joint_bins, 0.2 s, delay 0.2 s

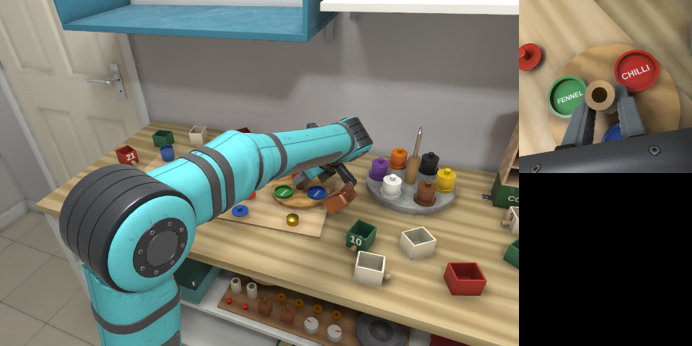R joints 36 5 104 42 72 82, 667 -261 57, 42 48 -77, 75 -67 0, 23. Camera -154 -244 641, 82 10 -57, 8 -100 -6

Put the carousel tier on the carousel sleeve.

130 126 114 126 135 145 0
